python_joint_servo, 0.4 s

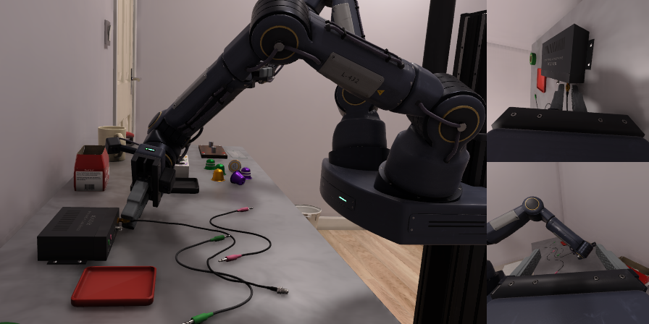R joints 26 8 6 129 78 70 37, 397 -121 1074, 40 91 -7, 92 -40 1, 110. L joints -4 69 17 75 84 -87 56, 608 226 824, 26 79 -55, 0 -57 -82, 14. Torso joints 472. Camera 537 958 1058, -15 -97 -18, -99 14 6
right.servo_j([0.455, 0.148, 0.104, 2.246, 1.355, 1.214, 0.649])
right.gripper.move(0.110)
left.servo_j([-0.062, 1.210, 0.290, 1.310, 1.472, -1.526, 0.980])
left.gripper.move(0.014)
torso.move(0.472)

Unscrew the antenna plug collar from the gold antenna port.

left.gripper.move(0.000)
